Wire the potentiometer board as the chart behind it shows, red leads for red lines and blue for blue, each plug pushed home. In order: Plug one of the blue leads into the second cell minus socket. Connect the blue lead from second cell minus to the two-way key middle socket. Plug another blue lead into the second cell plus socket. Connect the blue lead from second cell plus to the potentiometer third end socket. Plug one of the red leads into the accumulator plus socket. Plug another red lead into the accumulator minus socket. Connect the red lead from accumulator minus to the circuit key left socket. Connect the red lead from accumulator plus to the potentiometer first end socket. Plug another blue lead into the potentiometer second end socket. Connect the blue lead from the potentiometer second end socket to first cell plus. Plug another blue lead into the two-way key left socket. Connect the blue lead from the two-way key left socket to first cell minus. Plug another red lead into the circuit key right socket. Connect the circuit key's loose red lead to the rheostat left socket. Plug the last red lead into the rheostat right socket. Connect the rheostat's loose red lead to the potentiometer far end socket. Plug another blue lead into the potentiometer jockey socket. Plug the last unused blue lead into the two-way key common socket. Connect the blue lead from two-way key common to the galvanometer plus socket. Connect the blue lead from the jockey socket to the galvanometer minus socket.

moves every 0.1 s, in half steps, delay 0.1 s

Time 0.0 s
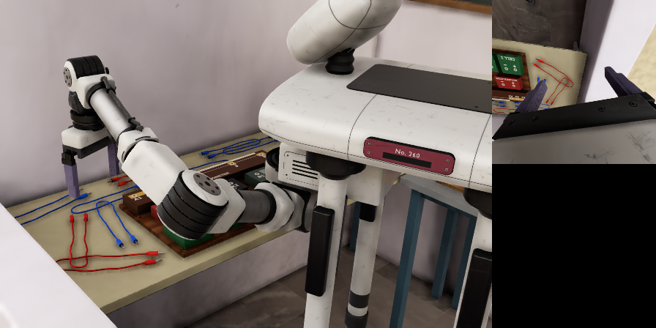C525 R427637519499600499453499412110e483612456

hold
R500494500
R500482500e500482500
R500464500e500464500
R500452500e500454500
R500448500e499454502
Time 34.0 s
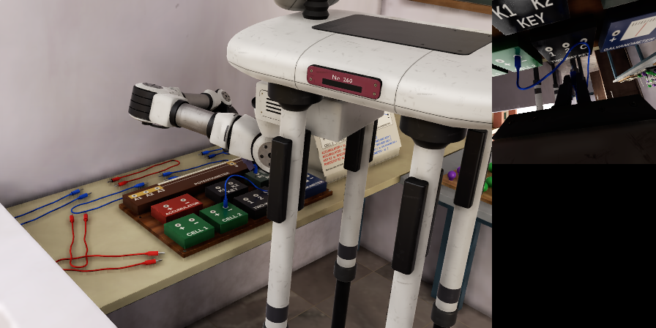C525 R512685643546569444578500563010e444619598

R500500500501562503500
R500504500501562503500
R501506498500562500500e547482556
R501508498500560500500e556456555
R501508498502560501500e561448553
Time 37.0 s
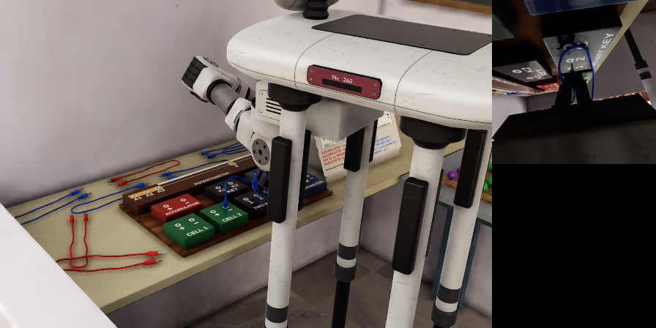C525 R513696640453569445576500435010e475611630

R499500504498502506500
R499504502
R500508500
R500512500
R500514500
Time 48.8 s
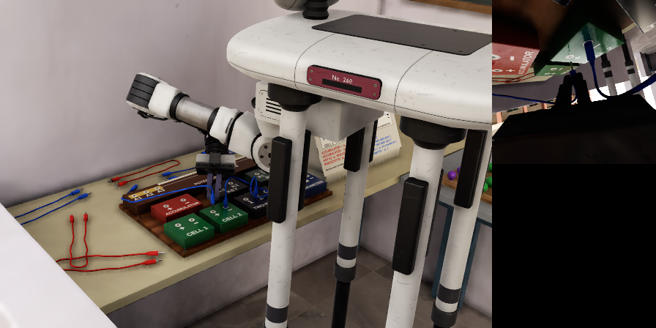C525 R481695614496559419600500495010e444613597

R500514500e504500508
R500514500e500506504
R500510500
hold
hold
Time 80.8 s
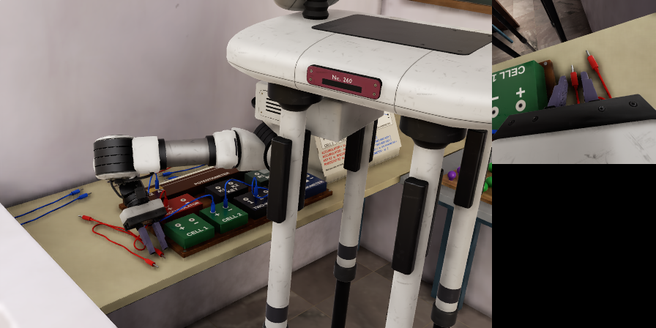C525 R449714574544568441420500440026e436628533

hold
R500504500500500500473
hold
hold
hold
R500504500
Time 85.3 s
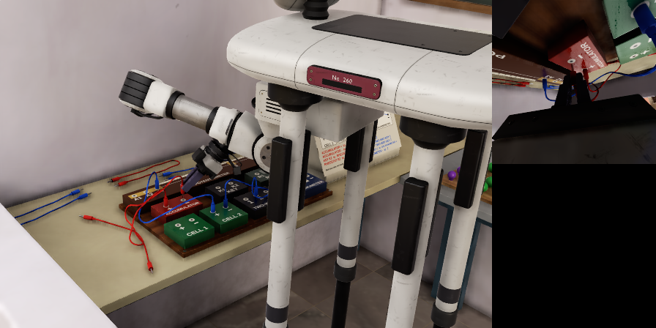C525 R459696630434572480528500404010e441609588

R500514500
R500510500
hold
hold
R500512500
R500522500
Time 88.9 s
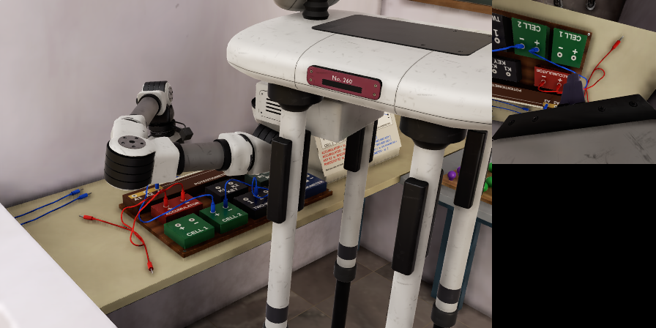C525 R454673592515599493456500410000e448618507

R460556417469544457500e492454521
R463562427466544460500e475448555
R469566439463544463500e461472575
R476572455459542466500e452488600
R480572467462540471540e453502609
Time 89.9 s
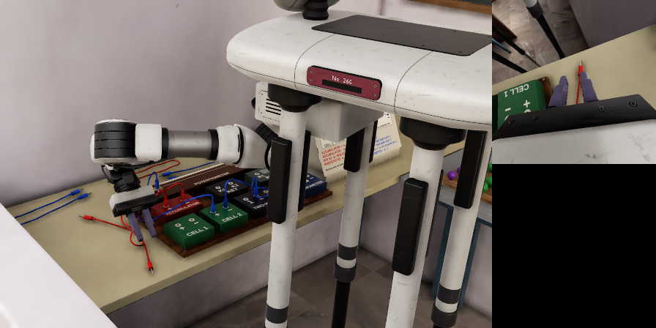C525 R443701568541565436416501446032e438618530

hold
hold
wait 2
R506518477499514502484
R510536455501526503500
R511546453502532501500
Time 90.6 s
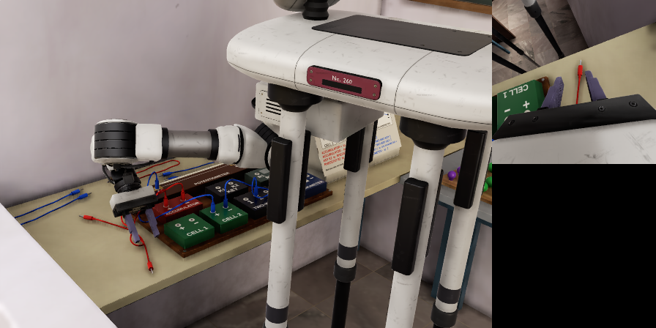C525 R443702567538566435414500450042e438618530

R509546465502530501500
R506544477502520501500
R505538487501510503500
R502526494
R501516498
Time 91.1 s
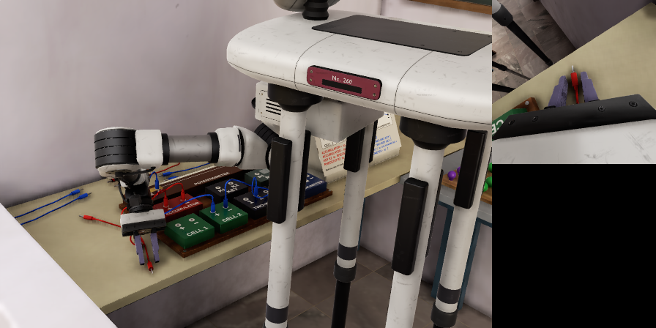C525 R446714558523567429405500469026e438622527

hold
R500508500500500500474
hold
hold
hold
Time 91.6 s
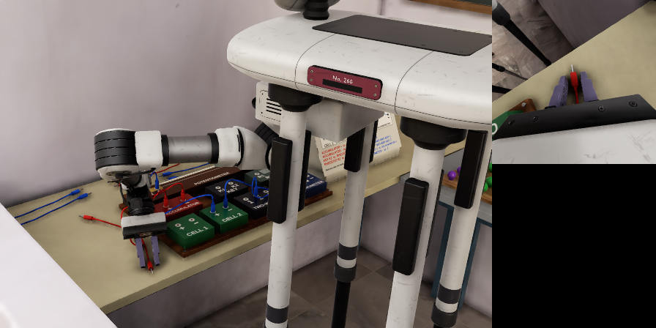C525 R446715558523566429405499469025e438623528

hold
hold
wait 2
R500474500502498501500
R500440504506494500500
R506408513515482506500
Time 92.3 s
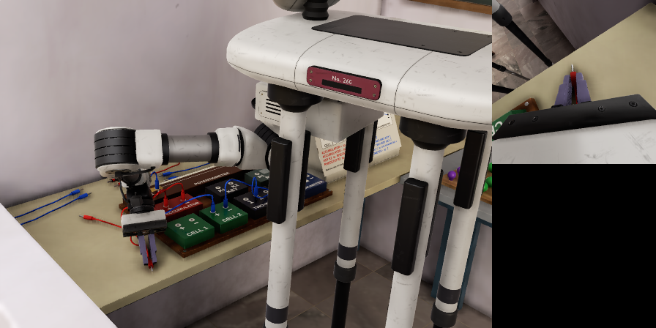C525 R446711559523567430405499469010e438621528

R512396524524470509500
R516394536531462514500
R519396546532460516500
R525402558530460517500e544462446
R530408569527460519500e532488454
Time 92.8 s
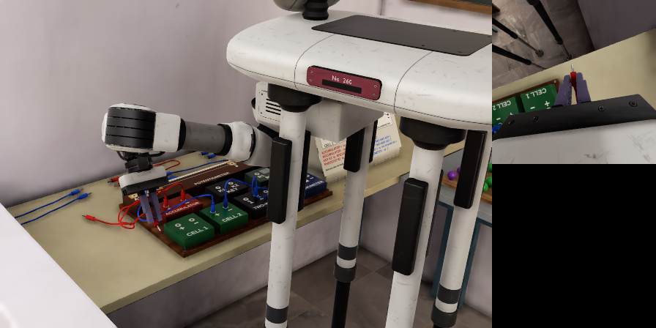C525 R450685567530585456418499443010e449603513

R533416576527460521500
R538424582524460522500e513486488
R541434592521460523500e498494506
R543444597521462525500e483504523
R543456601518462526500e471502543
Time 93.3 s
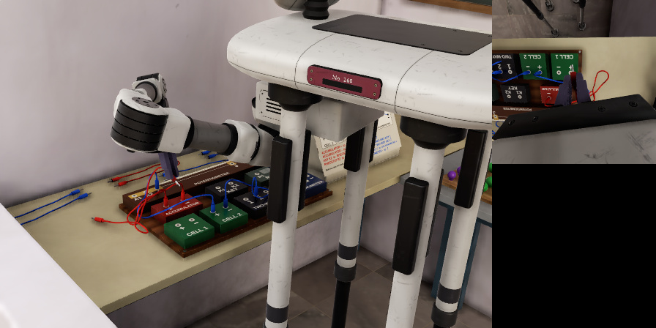C525 R459665589520597485443499418010e454599507

R545466604517462528500e460502566
R544478606515462529500e454500590
R544490606512462530500e450502616
R544504606510462531500e457494640
R543514603508460535500e465496662
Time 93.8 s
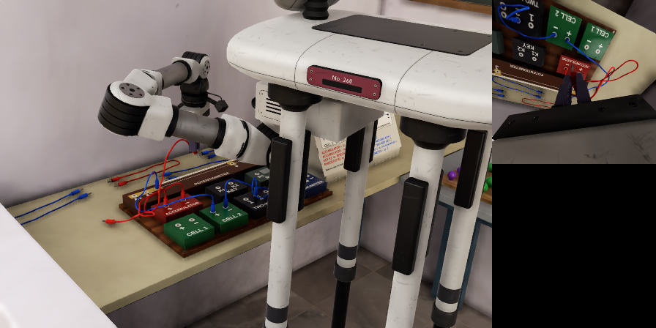C525 R470658617494600501475499403010e443598528

R538526598506458536500e480506680
R537538590503458537500e505494687
R534552581499458538500e530478684
R527560570496458539500e550484676
R522568555492458538500
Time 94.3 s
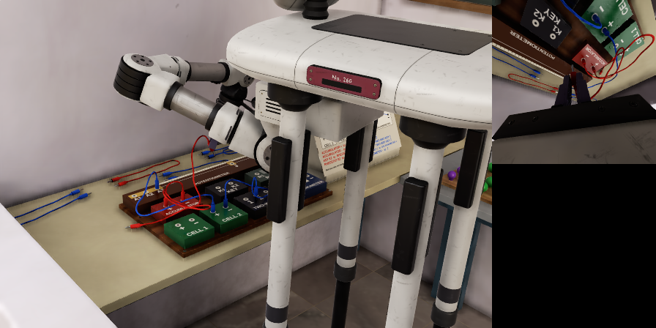C525 R480668641461592495512500401010e441596575

R516576542491458537500
R510586531489462534500e563534628
R507590522490468528500
R505576510494480517500
R501558503498492506500
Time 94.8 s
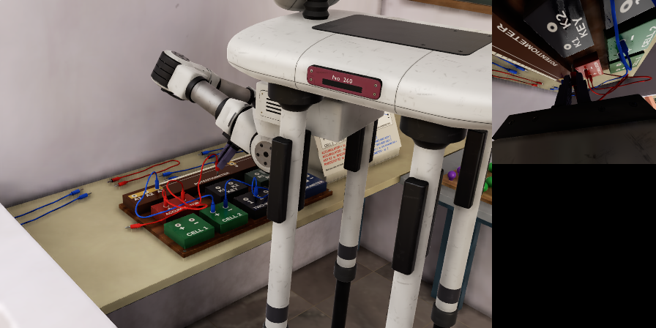C525 R483689651441575471545500411010e457603612

R500530500500498500500
R500510500
hold
hold
hold
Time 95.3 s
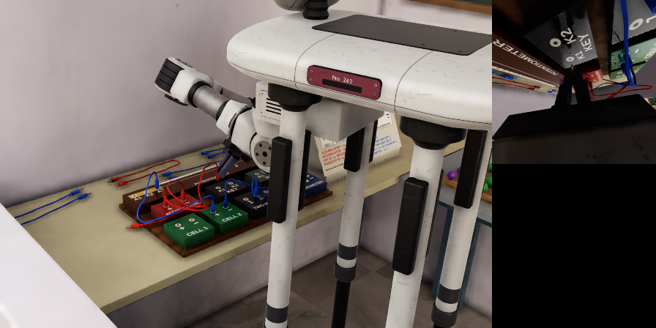C525 R483695651441575469547500411010e459609616

hold
hold
hold
hold
hold
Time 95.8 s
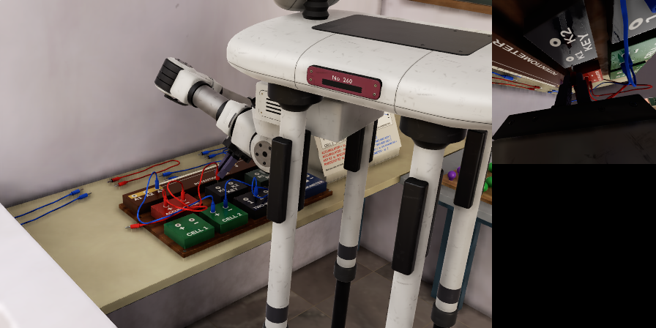C525 R483695651441575469546500411010e459608616

R501504503499500502500
R502508505499500504500
R501512503
R500512500
R500514500
R502516501
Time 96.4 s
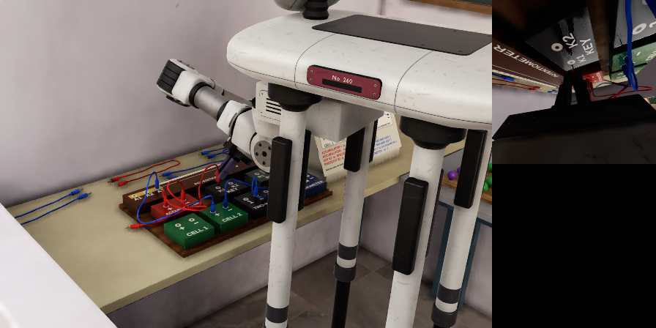C525 R483696651440573469547501411010e460610618

hold
R500504500
hold
hold
R500512500
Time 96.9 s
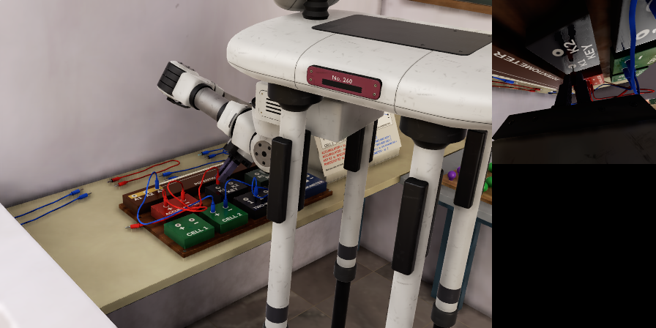C525 R484699652440573469546501411010e460611618

R500522500
R500528500
R500528500
R498526499
hold
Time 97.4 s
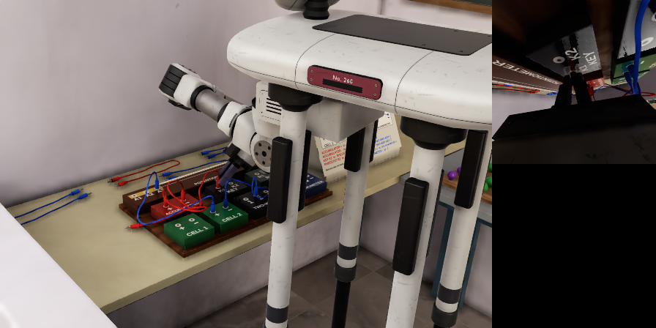C525 R484702652439573469547501411011e461614620

hold
R500508500
R500502500501500496512
R500500500
hold
hold
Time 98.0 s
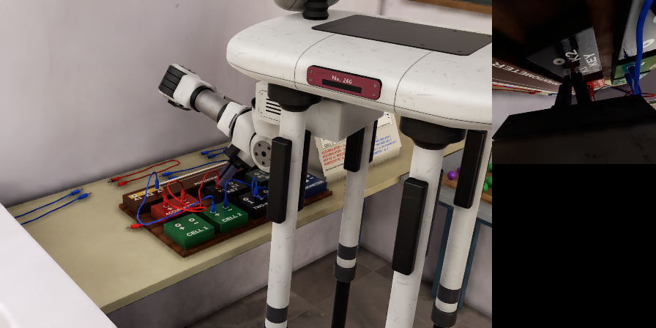C525 R484702652439573469547501411010e461614619

R504496501
R520476510e515480510
R537452520e535450520
R544426525e541438517
R539410521501498498500
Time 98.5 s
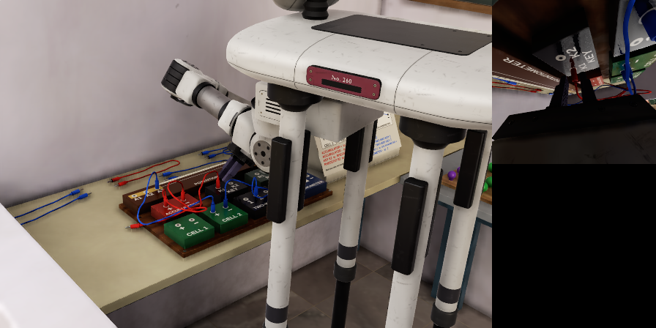C525 R487697654440574469546501411022e464609621

R512408507506480489500
R481416493511462481477
R459430483518450475500
R453440478522446474500
R444450473526446476500e427490387
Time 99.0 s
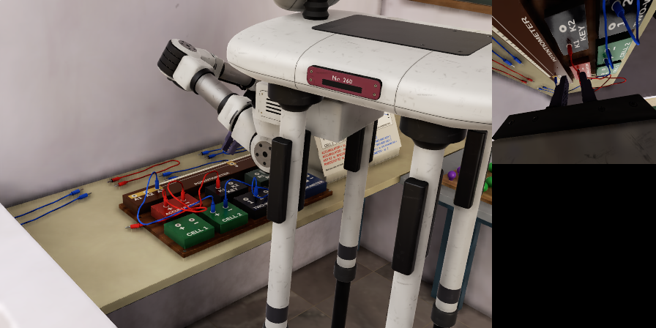C525 R488675654457583464566501425022e460595611

R435456469527446478500e427510381
R425464466528446483500e437510372
R420468464529448485500e451506369
R415476460530448488500e453532363
R410482456531448490500e464538361
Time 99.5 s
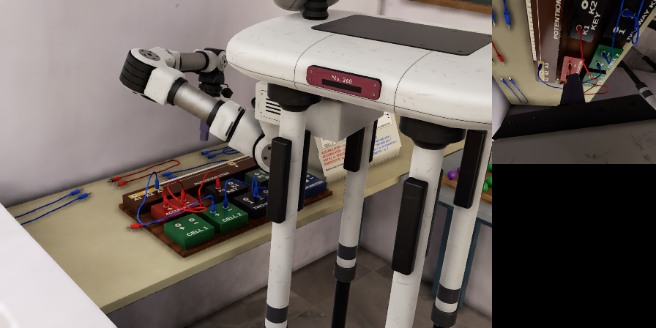C525 R471664646490596475594501465000e443595578

R404492454532448495500e481530363
R400496452532446499500
R400506452533446502500
R399514450534446506500
R399524450534444511500
